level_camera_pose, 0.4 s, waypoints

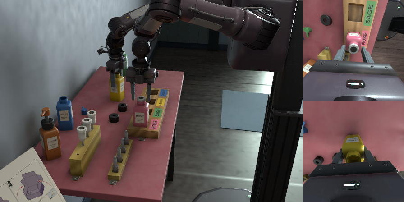R -161 670 1535, 0 100 1, 39 0 92, 57. L -35 604 1234, 0 100 0, 99 0 -15, 50. Base. Camera 762, 0 45 89, 100 -1 0
R460668634500600501539500592057 L491651559500600500599500485050 B500500500

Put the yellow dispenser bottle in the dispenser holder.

R463659632500600500538500592047 L490645553500600500599500485050
